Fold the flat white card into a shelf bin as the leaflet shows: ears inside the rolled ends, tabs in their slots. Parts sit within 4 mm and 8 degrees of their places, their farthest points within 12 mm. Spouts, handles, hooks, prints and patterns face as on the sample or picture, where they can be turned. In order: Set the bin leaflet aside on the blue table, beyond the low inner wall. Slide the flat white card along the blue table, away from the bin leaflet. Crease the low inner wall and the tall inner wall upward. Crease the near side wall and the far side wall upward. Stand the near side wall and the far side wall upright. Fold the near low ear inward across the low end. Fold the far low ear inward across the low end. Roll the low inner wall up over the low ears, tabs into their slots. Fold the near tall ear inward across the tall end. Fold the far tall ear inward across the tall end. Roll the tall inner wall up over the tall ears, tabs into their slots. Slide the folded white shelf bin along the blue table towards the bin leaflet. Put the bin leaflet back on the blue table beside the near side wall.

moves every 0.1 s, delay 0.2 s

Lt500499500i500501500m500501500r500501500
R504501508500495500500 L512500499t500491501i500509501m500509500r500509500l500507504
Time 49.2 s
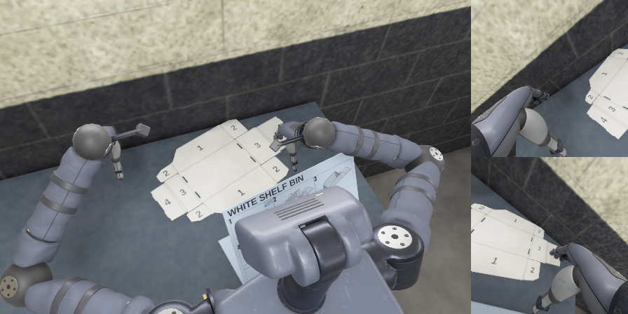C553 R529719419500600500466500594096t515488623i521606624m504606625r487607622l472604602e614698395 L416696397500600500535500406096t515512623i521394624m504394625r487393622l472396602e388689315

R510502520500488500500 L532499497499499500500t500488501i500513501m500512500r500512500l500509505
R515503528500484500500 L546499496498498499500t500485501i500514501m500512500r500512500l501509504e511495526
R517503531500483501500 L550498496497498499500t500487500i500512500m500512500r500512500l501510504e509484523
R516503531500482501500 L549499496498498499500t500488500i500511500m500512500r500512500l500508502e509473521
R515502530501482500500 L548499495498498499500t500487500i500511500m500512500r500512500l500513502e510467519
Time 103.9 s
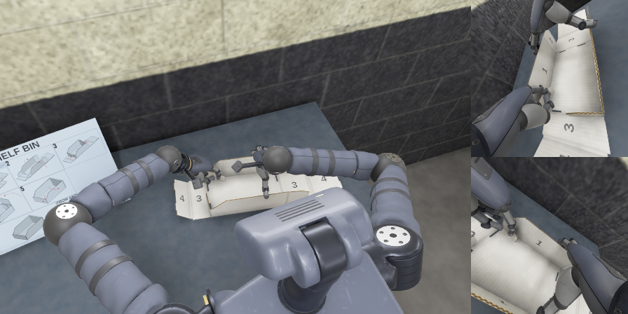C553 R512748417501599490483510598096t515463605i521630607m504631608r488631604l469625583e596712399 L466756416494600494429491430000t533422595i529394622m505459564r490463559l478463555e406681344

L486477483500503499500i500498500
Rt500507506 L477477481501508498500i500497500
L470488487502514497500
L463498491502518496500i500499500
Ri500497502 L458502491503518495500e484516475
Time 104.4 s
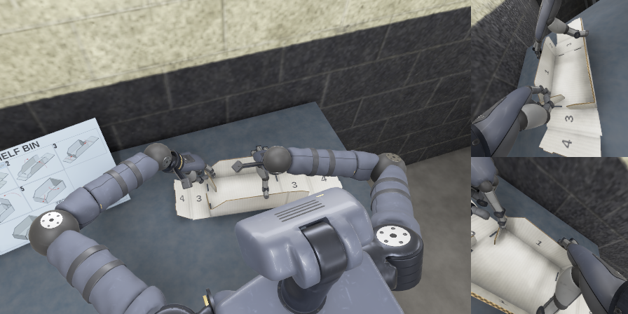C553 R512748416501599490483510598096t515463605i521629607m504631608r488631604l469625583e596712399 L458747410495600497421494439000t533422595i529389622m505459564r490463559l478463555e398681334

L454505489504517492500e485517473
Rt499507506 L452506488505515490500
L453512490505514488500
L457519493505512487500
Ri500497502 L468531496504509486500
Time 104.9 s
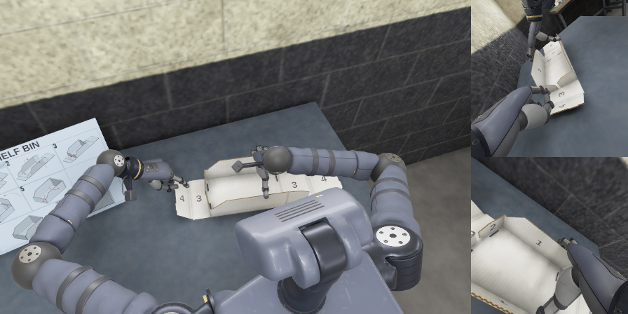C553 R512748416501599490483510598096t515463605i521629607m504631608r488631604l469625583e596712399 L435750404511599505407512464000t533422595i529390622m505459564r490463559l478463555e391691321

L480543499504506487500
L491535501503503491500e509522507
Ri500498502 L497516501
hold
hold
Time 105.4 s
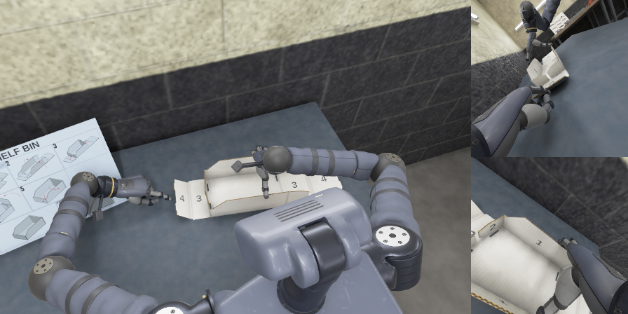C553 R512748417501599490483511598096t515463605i521630607m504631608r488631604l469625583e596712399 L425764403530595509409532474000t533422595i529390622m505459564r490463559l478463555e394703322

hold
Ri499496503
L500501502
L500501503
hold
Ri500496504
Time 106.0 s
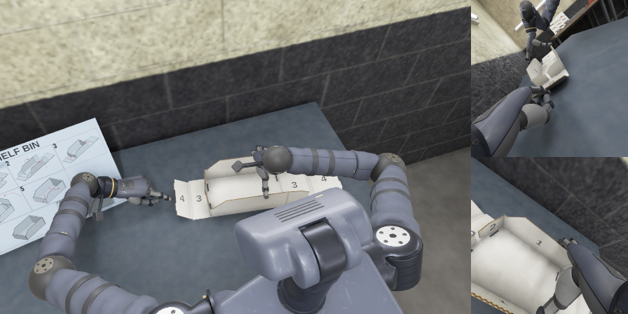C553 R512748416501599490483510598096t515463605i521630606m504631608r488631604l469625583e596712399 L425764403530595509408531474000t533422595i529390622m505459564r490463559l478463555e394703322

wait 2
L503505500500497498500
Rt499508506i500495503 L505510498501493496500
L506512496501491495500
Ri500495503 L507511497502491496500
L511509500502494496500
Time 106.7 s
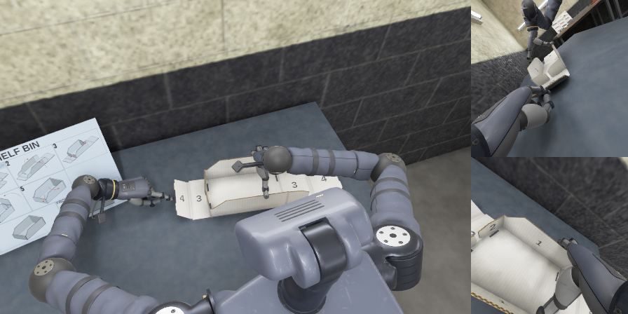C553 R512748417501599490483510598096t515463605i521630607m504631608r488631604l469625583e596712399 L427767402532594512411534469000t533422595i529390622m505459564r490463559l478463555e393706318

L515506503501498496500e504515496
L518505505501501496500e506514502
Rt500508506 L519507505501502497500
L517505505501503497500
Ri500497502 L515502506501503496500
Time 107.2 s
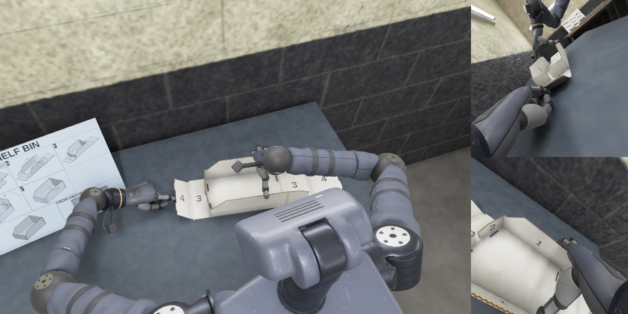C553 R512748417501599490483510598096t514463605i521629608m504631608r488631604l469625583e596712399 L434770403538591516416541465000t533422595i529390622m505459564r490463559l478463555e395712317

L512496505501503498500i500500499
L511489504500502501500
Ri500497502 L511482504499502503500
L511479504498502504500i501493497
Rt502508507 L512479505498503506500i501491497
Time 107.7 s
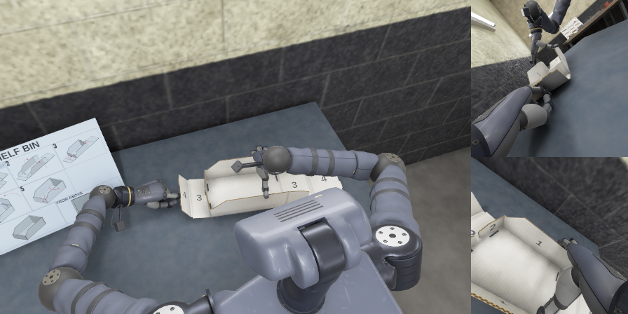C553 R512748417501599490483510598096t514463605i520629607m504631608r488631604l469625583e596712399 L440768405541590516416544469000t533422595i528397623m505459564r490463559l478463555e396711319

L513482505498503506500i501490497e498482509
Ri501497502 L509489504498502504500
L504497502499501502500
Ri501498502 Li500495498
Ri501498502
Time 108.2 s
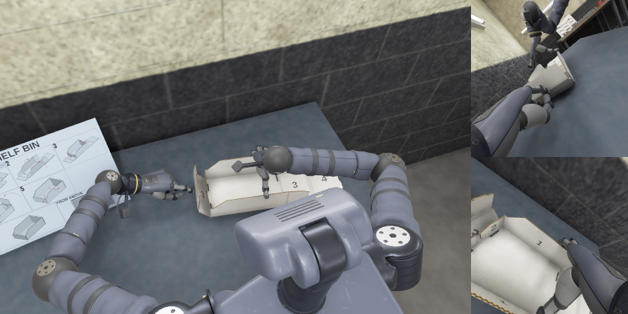C553 R512748417501599490483510598096t515463605i521629607m504631608r488631604l469625583e596712399 L445760406534593511411536471000t533422595i529390621m505459564r490463559l478463555e395705322

Li500501501
Lt500506507i498502501
Lt497527523i495503502m501500503r500499501
Lt491561531i490502501m501498507r500499503l501500501
Lt487572522i491502501m501499507r500498506l501499503
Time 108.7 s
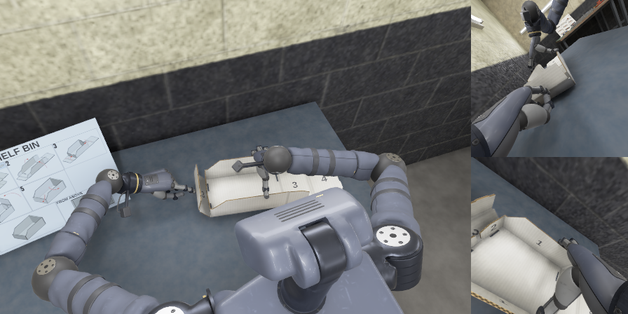C553 R512748417501599490483511598096t515463605i521630606m504631608r488631604l469625583e596712399 L445760406534593511411536472000t533426599i528392622m505459564r490463559l478463555e395705322

Lt486559506m500499505
Ri501496503 Lt490536496m500498504
Lt493524494i497497499l500500501
Lt495519494i497496499r500499501l500500501
Ri500496503 Lt496515494i496496498
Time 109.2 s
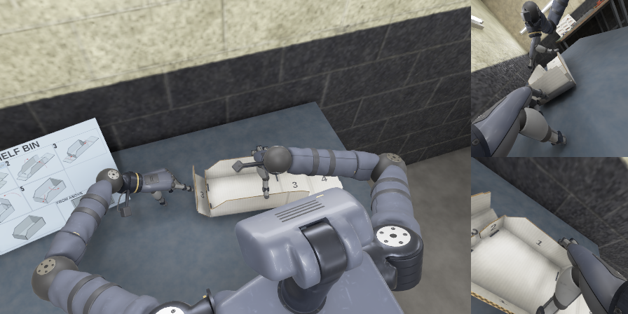C553 R512748416501599490483510598096t515463605i522630607m504631608r488631604l469625583e596712399 L445759406534593511411536472060t517503626i518397625m506457573r490461565l479462558e395705322

Lt497512495l501499501
Li498496498
hold
Lt500502499i499493497
Rt500509506 L499503501t501499501i500492497
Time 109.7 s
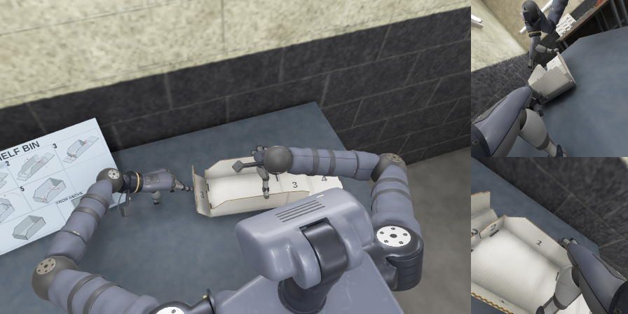C553 R512748416501599490483510598096t515463605i521630607m504631608r488631604l469625583e596712399 L445759406533594511411535471075t513518620i514398625m506456574r490460566l479461559e395705322

L502502501500500500500t502485504i501502500
L512496499499501502500t502477504i501512501
Ri500496503 L521491497498502504500
Rt501509507 L521490499499502503500t501485501i501506499
L515495502500502501500t500487500i501506499
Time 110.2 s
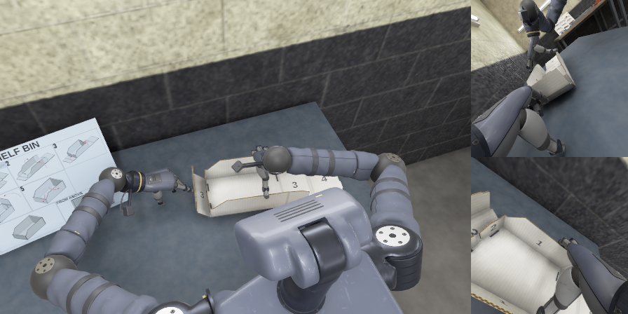C553 R512749417501599490483510598096t514463605i521630607m504631608r488631604l469625583e596712399 L449757405530595510409532472049t515498624i514412626m506456574r490460566l479461559e395703323

L509496504t500487500i501509499
L507497503500501499500t500489500i500511500
L506496503500501498500t500490500i500505500
L506496503501501496500t500498500i500504500
L505496503501501495500t500498500i500502500
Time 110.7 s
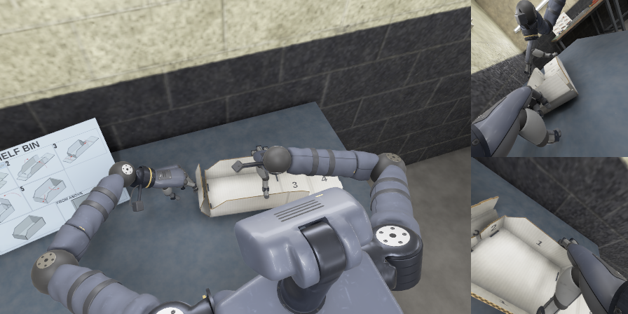C553 R512749417501599490483510598096t514463605i521630607m504631608r488631604l469625583e596712399 L455755406531595509409532474024t515481624i515427625m506456574r490460566l479461559e395702325

L505496502501501495500i500502500
Rt502509507 L505494502501501495500t501489498i501509498m500500498r500500498l500500499
Ri501496503 L505495502501500495500t502481496i502517496m500500497r500500497l500500497
L506496503501500495500t499500500i499495501m500500501r500500501l500500501
L506496503501501496500t499507502i498487503m500500502
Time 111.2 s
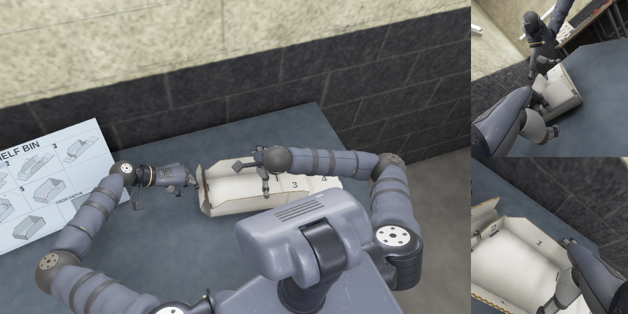C553 R512749417501599490483510598096t515463605i521630607m504631608r488631604l469625583e596712399 L458751407539591511412541476006t516470623i517440623m506456572r490460564l479461558e396705325

Ri501496504 L506497503501501496500t499510502i497482503l500500502
L507499503501501497500i498487502
L509501503i498490501
Ri501495503 L511500504500501499500e503498506
L512500504i499496500
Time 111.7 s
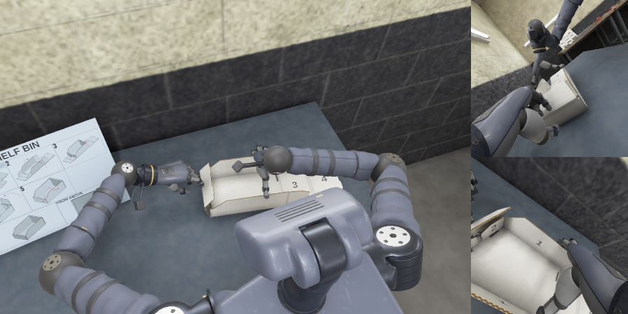C553 R512748417501600490483510598096t515463605i521630607m504631608r488631604l469625583e596712399 L461750408545589512414546478020t515477624i515426626m506456574r490460566l479461560e397707326

L512500504i500499500
L508501502500501500500
Li500501500
Li500502500
Li501503500
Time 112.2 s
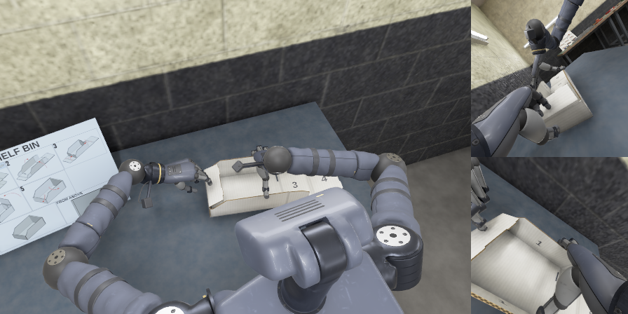C553 R512748417501599490483510598096t515463605i521629608m504631608r488631604l469625583e596712399 L466749408546588511414547480022t515477624i514424626m506456574r490460566l479461560e399706328

L502502501t500496500i501507500
Ri500497502 L509505503499500501500i501508499
L516508504499500503500t500496500i500508499
Ri500498502 L517511504498500509500t500496500i500507499
L514512504496500514500i500504500
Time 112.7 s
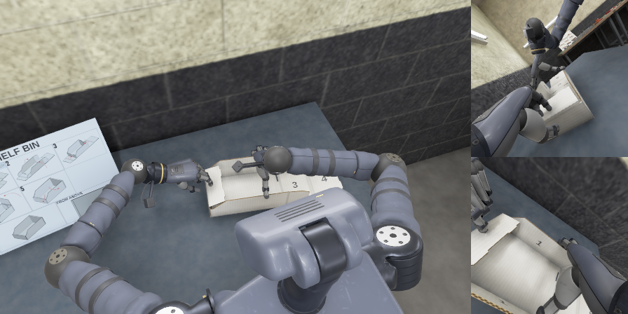C553 R512749417501599490483510598096t515463605i521629607m504631608r488631604l469625583e596712399 L469750409544589511413546479014t515473624i515433625m506456574r490460566l479461560e400707330

L510512503496500517500t500496500i500498501e506478519
Ri501497502 L506514502496500519500t500499500i500497501
Rt501510508 L504515502495500518500t500493498i500501500m500500499r500500499l500500499
L503516502495500517500i500502500m500500498r500500498l500500498
Ri501496502 L501517501496500515500i500502500m500500497r500500497
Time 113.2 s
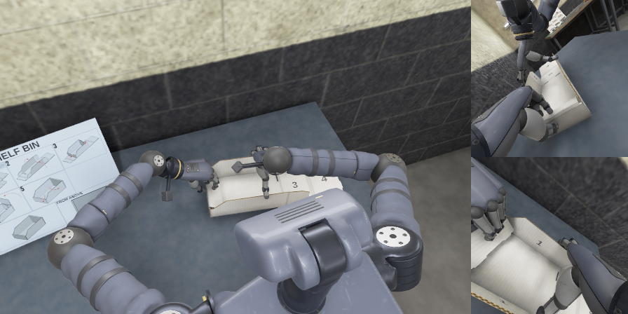C553 R512748416501599490483510598096t515463605i521630607m504631608r488631604l469625583e596712399 L472754410517598505404518477006t516469624i516440624m506456574r490460566l479461560e403696338

L500516500497500512500t500495499i500501500l501499498
L499515500497500507500t500495500i500501500m500500498r500499498
L497514500498501502500t500494499i500502499m500500498r500499498l500499498
L496513499499501497500t500493499i500503499
Ri500497503 L496513499500500494500t500492498i501505499l500500499
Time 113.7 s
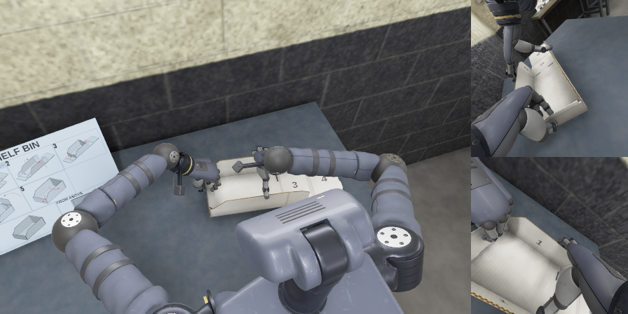C553 R513749416501599490483511598096t515463605i522629606m504631608r488631604l469625583e596712399 L472755410500600501403501476002t516466623i516442623m506456570r490459563l479460557e405690343

L497512500500500493500
Ri500497503 L497512500501500493500t501491498i502508498m500500499r500500499l501500499e496512493
L498512500501500493500t501491498i502509497m500500498
L498511500501501493500t501490497i502511496r500500498l500500499
L498511500500501493500
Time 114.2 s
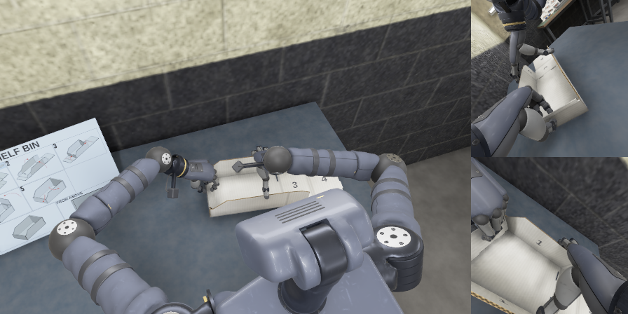C553 R512748416501599490483510598096t515463605i521630607m504631608r488631604l469625583e596712399 L471755410512599505404513477000t516464622i517441623m507456569r490459561l479460555e403694339

L498511499500500492500t501488496i501513495m500500499l500500499
L498510499501500492500
L499509500501500493500t501487496i502515494
Lt502487496i503517494m500500499r500499499
L500509501t502486495i503518493
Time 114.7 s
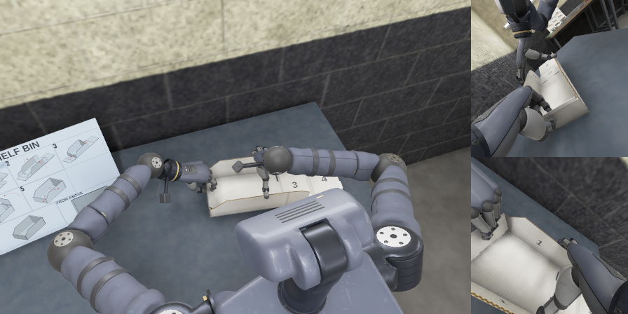C553 R512748416501599490483510598096t515463605i521630607m504631608r488631604l469625583e596712399 L470756409526596507406527477000t515462621i516440624m507456567r490459560l479460554e401701335

Lt502485495i503519492l500499499
Lt502485494i504521491m500499499r499500499
hold
Lt502483493i504523490m500500499
hold
Lt502482492i502525488m500500499r500499499l501500499
Ri501496503
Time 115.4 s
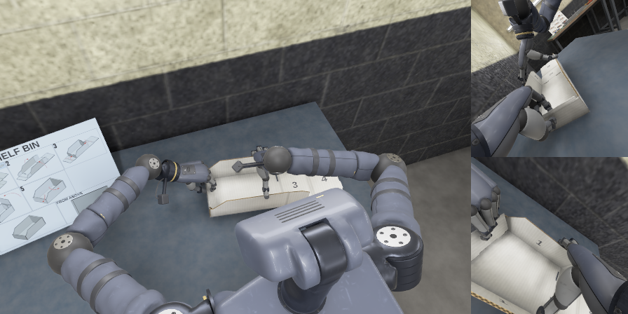C553 R512749416501599490483510598096t515463605i521630607m504631608r488631604l469625583e596712399 L470756410527596508407528477000t517461621i521440624m507456565r490458558l478459553e401701335

Lt501480492i501527487m500500499r500499499l500500499
Lt502479491i503528487m500500499r500499499
Lt503478490i505528486
Ri500496503
Lt503484493i504521491m500500499
L501508501499500503500t501495498i501506498m500499500
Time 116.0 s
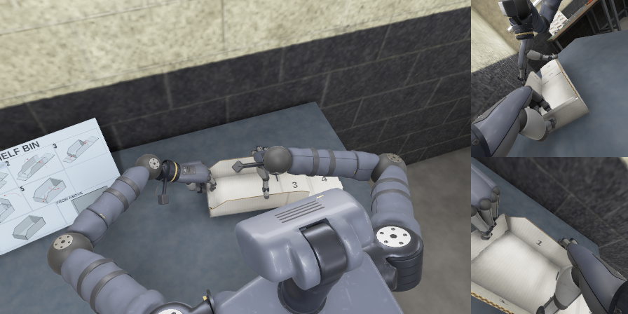C553 R512748416501599490483510598096t515463605i521630607m504631608r488631604l469625583e596712399 L470756409527596507407528477000t515461621i516440624m507456564r490457557l478459552e401701335

L503508500498500506500t500501500i499499500m500500501
L505510498497501508500t498502501i496498500m500500501
L505512500497501509500t499501500i499499500
L504514501497501510500
L504516501497500510500e508489513
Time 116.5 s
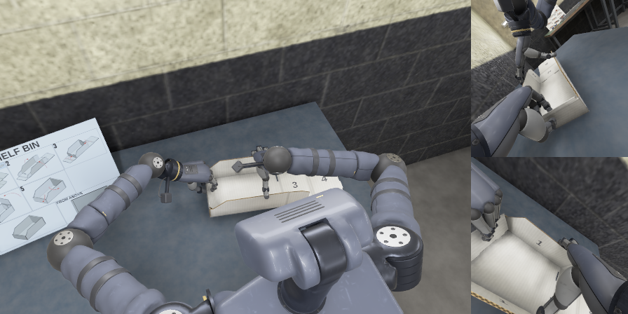C553 R512748416501599490483510598096t515463605i521630607m504631608r488631604l469625583e596712399 L471756409519598506405519477001t515463621i517438624m507455564r490457557l478459552e402697337

Rt502510508i501496503 L504517501497500509500t500508504i499495502m499501510r500503509l501502508
L503518500497500507500t500503503i499499501m500501509r500503508l501502507
L502516501497500504500t501495500i500505499m500500504r500501504l501501503
L499510501t501490498i501509498m500499500r500500497l501499498
Lt501494499i501504499m500499498r500500497
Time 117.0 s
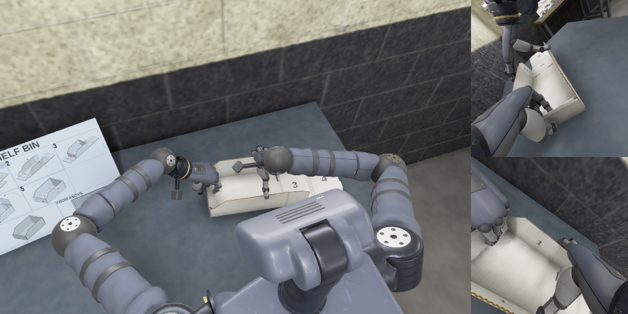C553 R512748416501599490483510598096t516463605i522629607m504631608r488631604l469625583e596712399 L472759409504600502403505476007t515469623i516437624m507457567r490460564l479461558e405692342

Lt501495500i500503500m500499498r500500497l501500498
Lt501493498i500504499m500500499r500499497l500500498
Rt500510507 Lt502481494i502515495m500501501r500499498
Ri500497502 L497508501t504470487i505527488m500500501r500499498l500499498
L497508500t504468485i505529486m500500499r500499498l500499498
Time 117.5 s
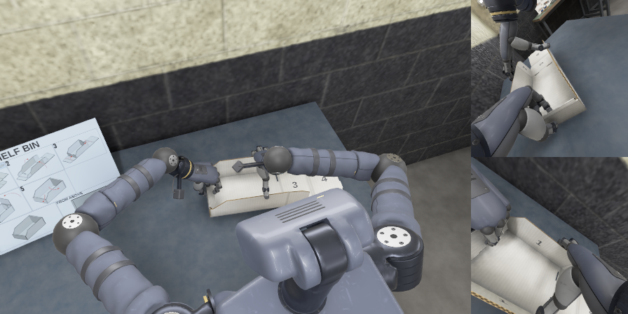C553 R512748416501599490483510598096t516463605i522629607m504631608r488631604l469625583e596712399 L472759409504600502403504476006t515468623i516438624m507455565r490459560l479460554e405692342

L496508500500500498500t504468485
Ri499497502 L496507500500500497500m500500499r500499498l500499498
L497507500500500497500t504470486i505527486
Rt501511508 L497507500500500497500t504471487
L497507500500500497500
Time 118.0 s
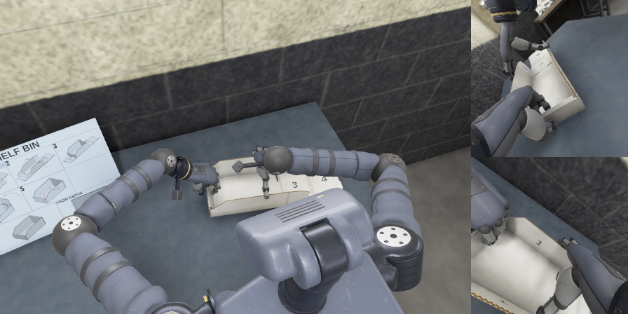C553 R512749416501599490483510598096t515463605i521629607m504631608r488631604l469625583e596712399 L471759409505600503403506477002t515464622i517441624m507454563r490458557l478458552e404693341

Ri500498502 L497507500499500497500
L497507501499500497500
hold
hold
L497510501
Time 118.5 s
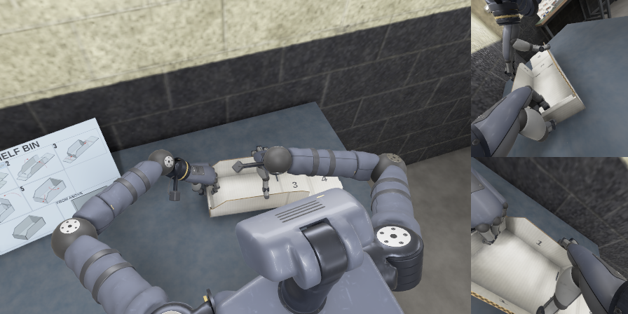C553 R512749416501599490483510598096t515463605i521630607m504631608r488631604l469625583e596712399 L471759409509600503403509477002t515464622i516441624m507453563r490457556l478458551e404695340

L497512501
L497514500
L497517500
Ri500497502 L497519500
L497520500
Rt501510507i500496502 L497521500
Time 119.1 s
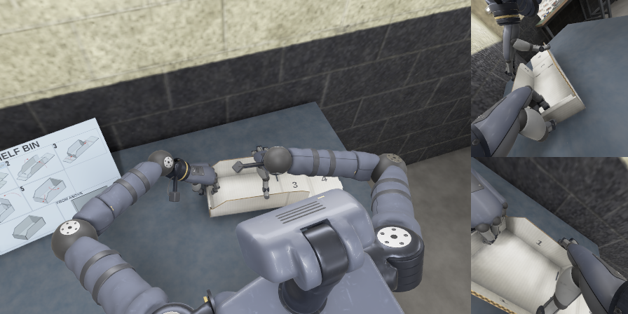C553 R512748416501599490483510598096t515464605i521630607m504631608r488631604l469625583e596712399 L471760409509600504403509477002t515464622i516441624m507453562r490457556l478458551e404695340

L497522500
Rt501509507
hold
Rt500509507 L496522500498500498500
hold
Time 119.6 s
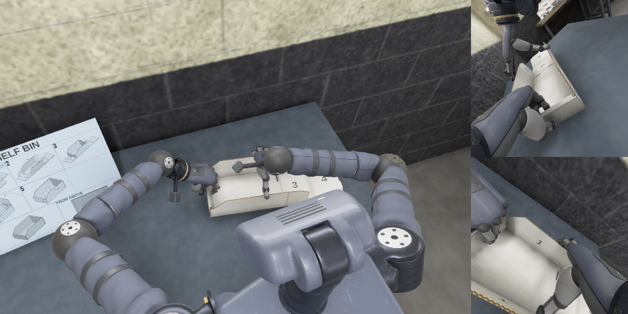C553 R513748416501599489483511598096t515464606i521630606m504631608r488631604l469625583e596712399 L471760409508600504403509477002t515465622i516442623m507453562r490457556l478458551e404695340

Rt500509507i500497503
L497521500t503477491i504521491m500501501
Rt500508506 L497514500t501492498i501507498m500500501
L498506500t500501500i500499500
L498500501499500496500t500502500i500499500
L499495501500499494500t500502500i500500499e496501495
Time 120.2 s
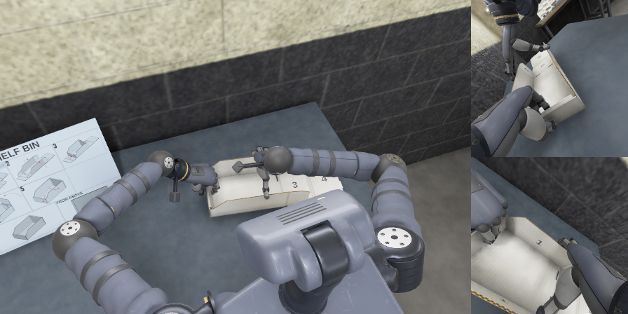C553 R512749416501599490483511598096t515463605i521630607m504631608r488631604l469625583e596712399 L471760409508600504403509477004t515465623i516440624m507452562r490457556l478458551e404695340

L498492501501499490500
Rt501509507 L497491501503500487500t500502500i500502499m500500501r500500501l500500501
L496494501503500485500i501505499
L495498501504500484500t501500501i501501500m499503511r500502510l501503508
L494503501504499484500t501494499i501505499m499503510r500502508
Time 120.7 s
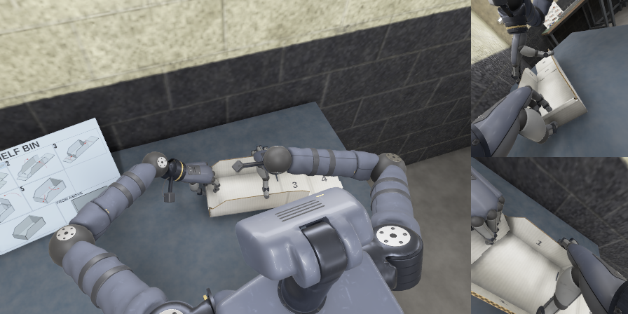C553 R512749417501599490483510598096t515463605i521630607m504631608r488631604l469625583e596712399 L472757409523597506406524478014t514472623i515433625m507453563r490458557l478458552e402701335

L495506501503499486500t501487498i501510498m500502504r500501503l501501503
L497509501502500490500t501484496i501517496m500500497r500500497l501500497
L500511501501500495500t501487497i502517495l501500497
Ri500496502 L502512501t501492498i502515496m500500497r500500497l500500498
L503510502t500499500i501508497m500500497r500500497l500500498
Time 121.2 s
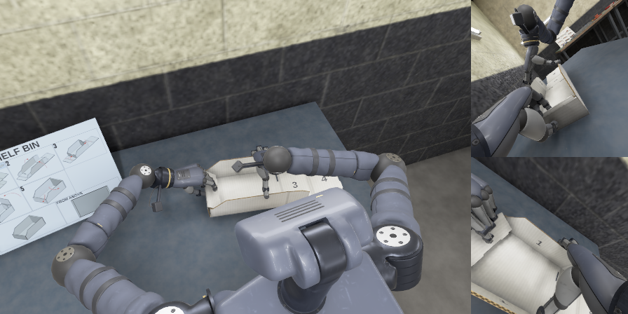C553 R512749416501599490483510598096t515463605i521630607m504631608r488631604l469625583e596712399 L470758409545589511414546479006t515466623i515433626m506456570r490460562l479461556e402711330

L503510501t500502501i500504499m500500497l500499498
Lt500503502i500503499m500500497r499499498l500499498
Rt502509507i501498502 Lt500504502i500503499
Li500502499m500501500r499498499l500499500
L503510501t500503501i501506498m500501502r500499501l500500501
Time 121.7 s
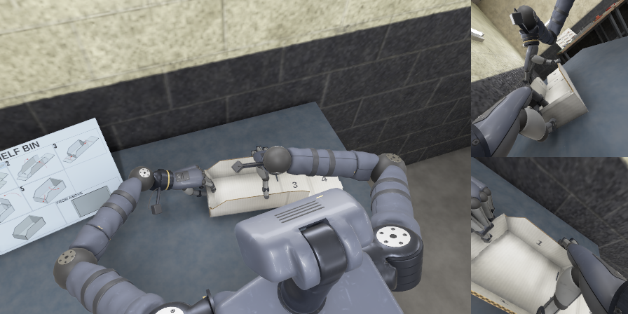C553 R512749416501599490483511598096t514463605i521629607m504631608r488631604l469625583e596712399 L470759409545588512414547479004t515464622i516435625m506455565r490459558l479460553e402712330

L503512501t500496499i502514496
L502514501t500498500i501512497m500501502r500500502l501500501
L502516501t501496500i501509498m500501502l501500501
L502518501498501502500i501509497m500501502e504503504
L503520501497500505500t501495499i502510497e503498506
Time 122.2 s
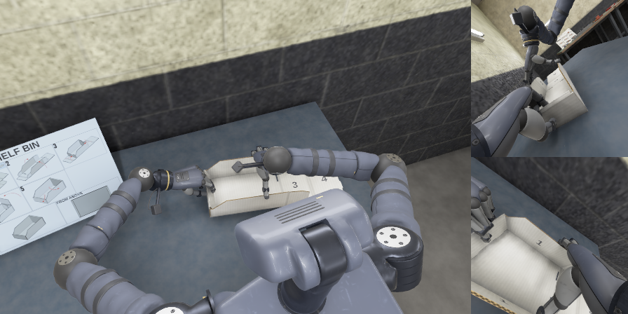C553 R512749416501599490483510598096t515463605i521630607m504631608r488631604l469625583e596712399 L470759409545588513414547480002t516463621i516437625m506455566r490458560l479460554e402712330

Rt502509507 L504521502497500507500t501494499i502511496
L504521502496500508500t501494498i502512496
L504522501495500508500t500493498i501512495m500501501
Ri501497503 L504522501495500508500t501492498i501512496
L504522502495501507500t501492498i501511496r500500499
